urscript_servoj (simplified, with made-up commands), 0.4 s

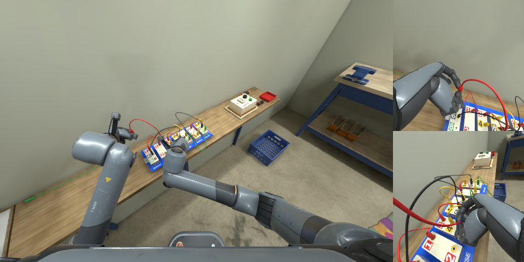R joints 27 9 -65 94 -20 -78 141, 531 122 73, 44 58 -68, 70 -70 -15, 0, tips 15 37 107, 24 45 104, 6 45 64, -14 42 57. L joints -9 20 -11 143 -8 -88 99, 482 264 211, 58 -41 -70, -43 -89 16, 0, tips 17 -35 108, 25 -56 110, 6 -45 63, -14 -43 57. Torso joints 720. Base. Head 0 48. Camera 124 -1 624, 67 0 -74, 0 -100 0
right: servoj([0.4684, 0.1631, -1.1405, 1.6451, -0.3448, -1.3657, 2.4626])
right: rq_move(255)
right: set_thumb([0.015, 0.037, 0.107])
right: set_index([0.024, 0.045, 0.104])
right: set_middle([0.006, 0.045, 0.064])
right: set_ring([-0.014, 0.042, 0.057])
left: servoj([-0.1581, 0.3404, -0.1998, 2.4984, -0.1461, -1.5401, 1.7260])
left: rq_move(255)
left: set_thumb([0.017, -0.035, 0.108])
left: set_index([0.025, -0.056, 0.110])
left: set_middle([0.006, -0.045, 0.063])
left: set_ring([-0.014, -0.043, 0.057])
set_torso([0.720])
set_base([0.000, 0.000, 0.0000])
set_head([-0.0015, 0.8361])

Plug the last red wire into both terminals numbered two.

right: servoj([0.4661, 0.1561, -1.1513, 1.5858, -0.3408, -1.3328, 2.4830])
right: set_thumb([0.019, 0.050, 0.102])
right: set_index([0.023, 0.039, 0.102])
right: set_ring([-0.013, 0.042, 0.057])
left: servoj([-0.1446, 0.3405, -0.1940, 2.4855, -0.1373, -1.5437, 1.7242])
left: set_thumb([0.021, -0.048, 0.101])
left: set_index([0.024, -0.044, 0.102])
left: set_ring([-0.013, -0.042, 0.056])
set_torso([0.719])
set_base([0.000, 0.000, 0.0001])
